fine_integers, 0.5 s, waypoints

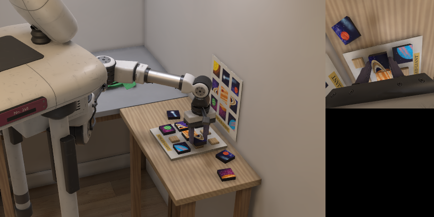R 749 -60 45, 0 1 -100, -94 33 0, 47. Camera -448 -1127 1126, 59 62 -51, 73 -68 2
74888,-5969,4459,-18104,25631,75,4715

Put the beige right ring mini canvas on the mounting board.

74836,-6083,3143,-18104,25631,67,6216
